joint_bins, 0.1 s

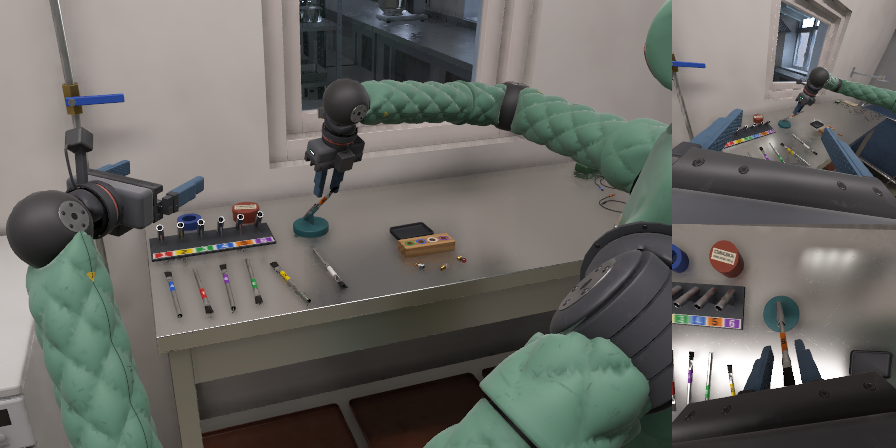R joints 87 42 -78 118 -107 101 92, 728 -138 123, 30 -12 -95, -35 -94 0, 30. L joints 34 41 3 114 -66 71 -36, 703 307 299, 27 -96 -7, -96 -26 -8, 110. Torso joints 552. Camera 41 836 618, 51 -74 -44, -83 -56 0

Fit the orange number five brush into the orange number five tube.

126 128 127 127 126 126 127 70 128 128 128 128 128 128 128 255 128
